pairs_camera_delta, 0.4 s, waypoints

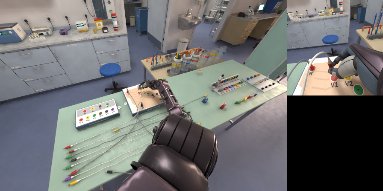R -30 -57 789, -73 49 48, -5 -74 67, 1, tips 13 31 104, 13 49 106, 6 38 53, -9 36 47, -19 35 43. Base. Head -56 48. Camera 1482, 0 -67 -74

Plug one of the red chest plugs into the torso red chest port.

position x=+3 y=+17 z=+17 rotation rx=+0.2 ry=+0.1 rz=+0.0 grip=-1 thumb thumb_x=+2 thumb_y=+11 thumb_z=-4 index index_x=+2 index_y=-11 index_z=-4 middle middle_x=+0 middle_y=-1 middle_z=+1 ring ring_x=+0 ring_y=+0 ring_z=+0 little little_x=+0 little_y=+0 little_z=+0 | base forward=+0 left=+0 turn_left=+0.0
